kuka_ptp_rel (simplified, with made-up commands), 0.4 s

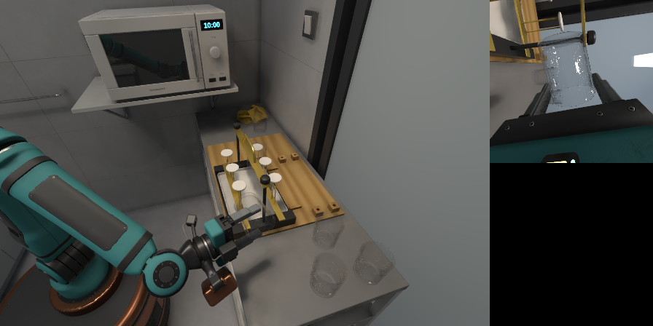R joints 54 2 122 110 61 -45, 609 -440 958, 100 2 -2, 2 11 99, 77. Base. Camera 421 -724 1420, 39 67 -63, 85 -52 -3

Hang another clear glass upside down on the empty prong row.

PTP_REL {A1 -1.82, A2 -2.16, A3 2.68, A4 2.11, A5 3.69, A6 29.03}
GRIP(66.6)
